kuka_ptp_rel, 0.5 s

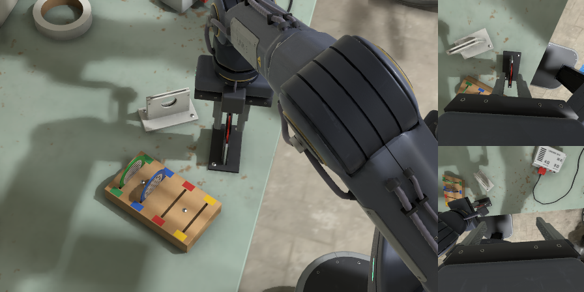R joints 13 14 25 87 -26 85 14, 442 -256 283, 0 0 -100, 0 -100 0, 110. L joints -29 55 15 84 -33 59 -19, 438 -95 76, 0 0 -100, -98 -18 0, 24. Torso joints 422. Camera 349 499 884, 9 -56 -83, -96 -26 7

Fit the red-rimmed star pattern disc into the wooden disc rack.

L: PTP_REL {A1 0.10, A2 0.30, A3 -0.08, A4 -0.15, A5 -0.04, A6 -0.06, A7 -0.08}
L: GRIP(0.1)
